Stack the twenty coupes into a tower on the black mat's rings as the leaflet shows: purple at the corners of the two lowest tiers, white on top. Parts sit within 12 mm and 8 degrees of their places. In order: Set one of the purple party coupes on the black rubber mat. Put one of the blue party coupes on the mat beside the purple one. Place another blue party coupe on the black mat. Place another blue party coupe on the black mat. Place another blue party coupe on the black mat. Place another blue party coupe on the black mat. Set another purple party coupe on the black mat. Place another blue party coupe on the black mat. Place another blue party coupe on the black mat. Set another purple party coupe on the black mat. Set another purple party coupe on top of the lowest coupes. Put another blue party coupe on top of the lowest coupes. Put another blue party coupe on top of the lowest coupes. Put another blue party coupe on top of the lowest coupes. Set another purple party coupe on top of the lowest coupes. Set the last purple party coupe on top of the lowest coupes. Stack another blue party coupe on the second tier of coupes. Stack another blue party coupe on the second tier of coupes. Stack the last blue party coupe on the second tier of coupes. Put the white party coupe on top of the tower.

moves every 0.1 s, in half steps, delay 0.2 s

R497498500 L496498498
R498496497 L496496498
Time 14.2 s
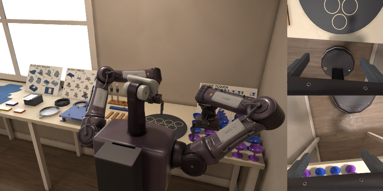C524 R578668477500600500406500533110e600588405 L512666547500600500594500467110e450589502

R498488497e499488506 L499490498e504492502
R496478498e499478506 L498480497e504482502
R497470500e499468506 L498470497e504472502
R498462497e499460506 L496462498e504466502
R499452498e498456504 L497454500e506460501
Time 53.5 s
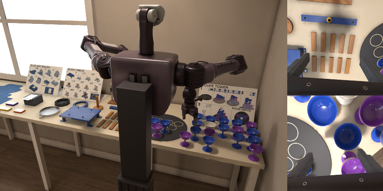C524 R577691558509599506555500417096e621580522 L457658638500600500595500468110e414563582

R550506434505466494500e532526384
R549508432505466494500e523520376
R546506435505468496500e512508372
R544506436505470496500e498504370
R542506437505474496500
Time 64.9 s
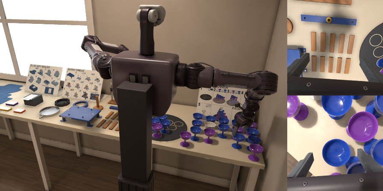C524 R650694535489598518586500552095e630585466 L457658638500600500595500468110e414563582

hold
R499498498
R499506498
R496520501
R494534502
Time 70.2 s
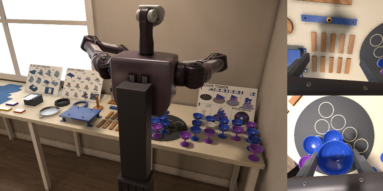C524 R534672593489598517585500552071e602583543 L457658638500600500595500468110e414563582

R428546535
R444572526
R468584514
R491586505
R502568499
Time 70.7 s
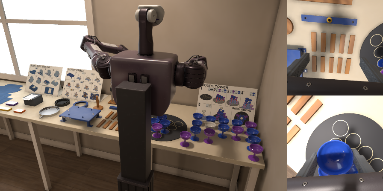C524 R511685605489598517585500552071e576593555 L456658639500600500595500468110e414563582

R505544496
R505520496
hold
hold
hold
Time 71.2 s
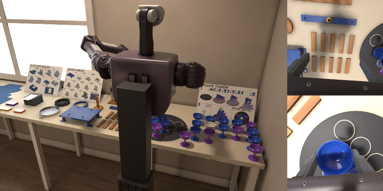C524 R510699605489598517585500552071e573599554 L457658638500600500595500468110e414563582

hold
hold
R504498495
R506498495
hold
hold
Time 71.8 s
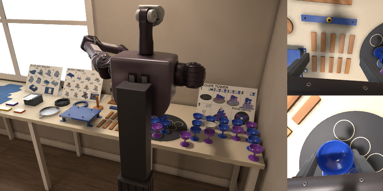C524 R510699605489598518585500552071e574599554 L457658638500600500595500468110e414563582

hold
R507510490
R514520482
R512522483
R505516491500500500510
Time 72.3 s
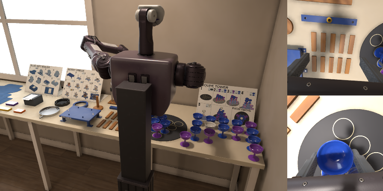C524 R512701603489598518585500552071e575600553 L457658639500600500595500468110e414563582

R502508496502500499509
hold
hold
hold
R503498498
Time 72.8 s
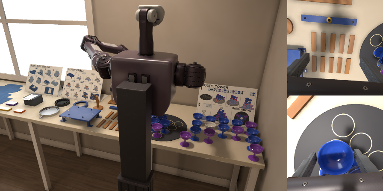C524 R513704603490598518585499552080e575601553 L457658638500600500595500468110e414563582

hold
hold
hold
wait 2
R500482497
R504466495
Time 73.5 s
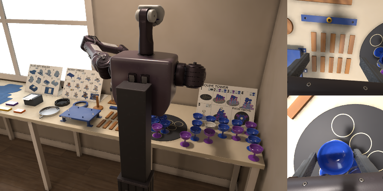C524 R513704603490598518585499552080e575601553 L457658638500600500595500468110e414563582

R521454491
R539452485498500501516
R564464478e561466484
R585478472e569476475
R594490468500500500500e578482463
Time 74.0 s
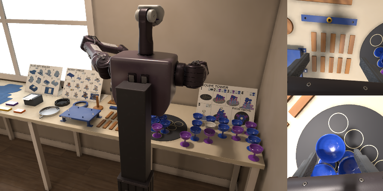C524 R521693600489598518585500552080e586594551 L457658638500600500595500468110e414563582

R596498467
R595502470
R594502471
R594504468
R594504468
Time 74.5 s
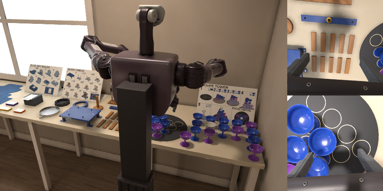C524 R545692593489598518585500552096e603590541 L457658638500600500595500468110e414563582

R596504467
R595502470
R595502470
R592504469
R586502471e526488452
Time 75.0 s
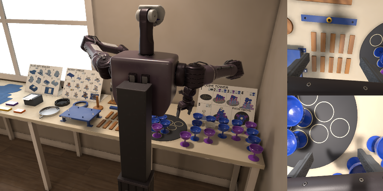C524 R572693585489598518585500552096e619588524 L457658638500600500595500468110e414563582

R580502473
R558500480
R537500486
R518500494
hold
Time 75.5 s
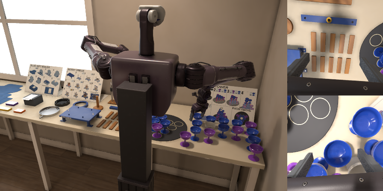C524 R592694579489598518585500552096e627585510 L457658638500600500595500468110e414563582

R499498498
hold
hold
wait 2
R498500497
hold
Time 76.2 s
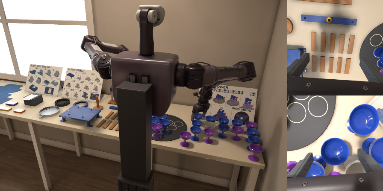C524 R593694578489598518585500552096e627585509 L457658638500600500595500468110e414563582

hold
hold
R499514498
R498530501
R498540501
R499540498500500500470
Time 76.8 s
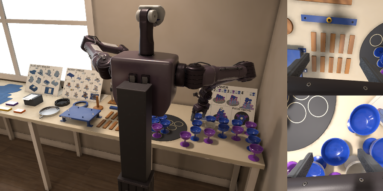C524 R593697578489598518585500552096e627587510 L457658638500600500595500468110e414563582

R499532498
R499520498
hold
R500500497
hold
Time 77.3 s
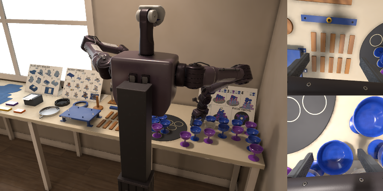C524 R593705579489598517585500552090e625591513 L457658638500600500595500468110e414563582

hold
hold
R499498498500500500492
hold
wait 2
R499482498
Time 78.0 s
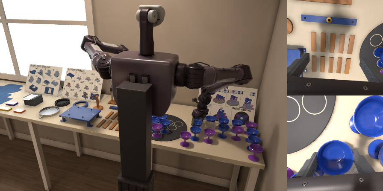C524 R593705579489598518585500552072e625591513 L457658638500600500595500468110e414563582

R493464500
R471456515500502500500
R446456532500506500500
R429456545500516500500e473488556
R417460549500524500500
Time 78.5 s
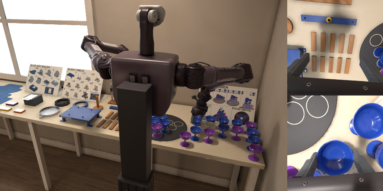C524 R588698581489598518586500551071e625588515 L457658638500600500595500468110e414563582

R413460552500526500500
R415460550500526500500
R418460551500526500500
R418460551500526500500
R417460549502526499500
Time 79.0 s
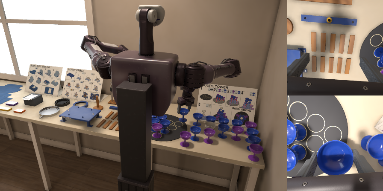C524 R568688595493598519595500533071e616587529 L457658639500600500595500468110e414563582

R415462550502528499500
R415468550501528502500e415494560
R415480550501526502500
R424512546500526500500
R435546537500526500500
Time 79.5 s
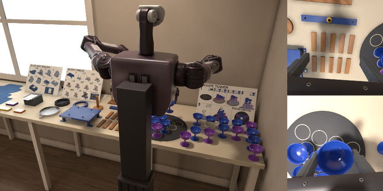C524 R542678611499598521600500504071e591586550 L457658639500600500595500468110e414563582

R461572522502520499500
R486584508503512500500
R500570500503506500500
R505546496
R505520496
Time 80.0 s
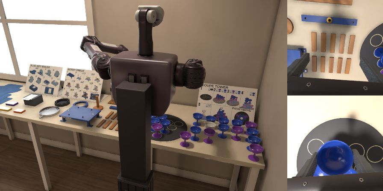C524 R529692619503598520599500486071e575596555 L456658639500600500595500468110e414563582

R504506495
hold
hold
hold
hold
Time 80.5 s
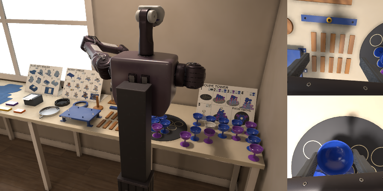C524 R529698619503598521599500485071e573599554 L457658638500600500595500468110e414563582

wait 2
R502496496
hold
R503498498
hold
R500506490
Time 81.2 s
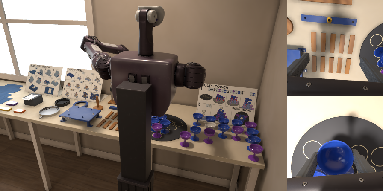C524 R529698619503598521599500485071e573599554 L457658638500600500595500468110e414563582

R495516481
R495522481
R499522486
R501514492498500501510
R500504497500500503508
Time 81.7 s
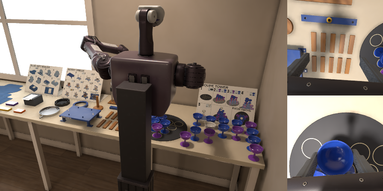C524 R529702616503598521599500485071e573602553 L457658638500600500595500468110e414563582

hold
hold
hold
R502498496
hold
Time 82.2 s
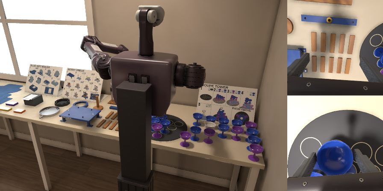C524 R529704616502598520599501485081e573602553 L457658638500600500595500468110e414563582

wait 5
R499498496
hold
hold
hold
R502482496
R505462494
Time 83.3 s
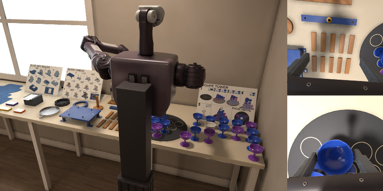C524 R528704616502598520599501485079e573602553 L457658638500600500595500468110e414563582

R521450484502502499500
R538450468502502499516
R558462450500504500500
R575480437500510500500
R584492432502514499500
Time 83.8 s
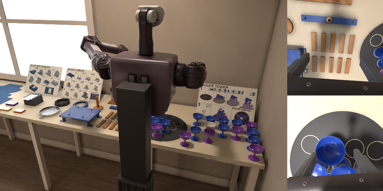C524 R532694613503598521599500485079e582597552 L456658639500600500595500468110e414563582

R583498431504516499500e579488452
R580500431504516499500
R580500433502516499500
R582502432502518499500
R582502432504518499500
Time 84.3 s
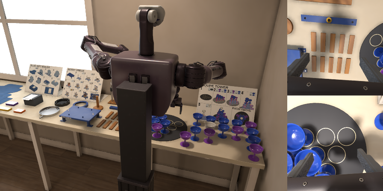C524 R554692595506597524596500472095e605593539 L457658638500600500595500468110e414563582

R583502431503516498500
R584502432503516498500
R583502434503518498500
R582500432503518498500e540488414
R582500432503516498500e533486409
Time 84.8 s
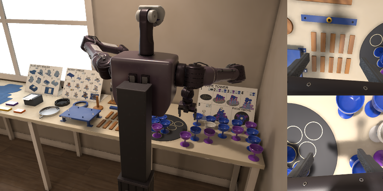C524 R580692575512596525589500455095e625592513 L457658638500600500595500468110e414563582

R582500432503518498500e528486405
R580502431503518498500e520486404
R582502432505516496500
R582502432503516498500
R582502432503518498500
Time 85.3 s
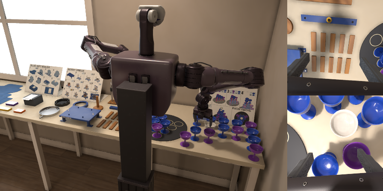C524 R600693558518595526581500442095e632588490 L457658638500600500595500468110e414563582

R582500432503518498500
R582500432503518498500
R580500433502518496500
R579500432504516495500
R582500432505516496500
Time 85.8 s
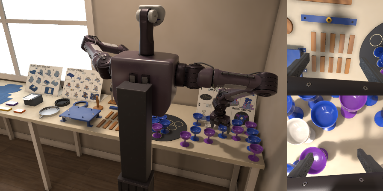C524 R624693539525594525570501429095e629585462 L457658638500600500595500468110e414563582

R580500431503518498500e474492444
R582500432502518496500e476496456
R580500433502516496500e479496463
R574500435500512497500e482494473
R567500443500508497500e488496481
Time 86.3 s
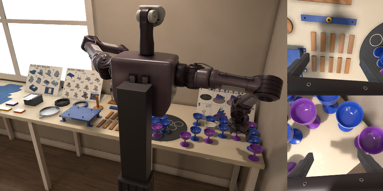C524 R647694521532592523558500418095e622582444 L457658638500600500595500468110e415563582

R550500457
R532498470
R513498485
R501498494
hold
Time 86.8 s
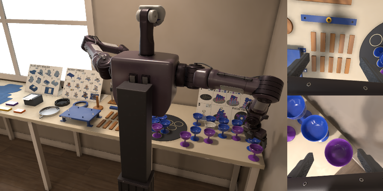C524 R663694507534591521552500415095e618581439 L457658638500600500595500468110e415563582

hold
hold
hold
R497498500
R496498501
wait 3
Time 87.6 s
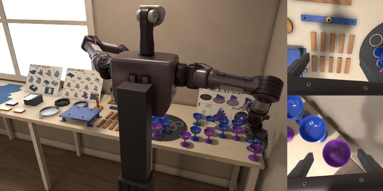C524 R664694507535591521552500415095e618580438 L457658638500600500595500468110e415563582

R502514499
R507530500
R510538500
R507540500502500499470
R502532499
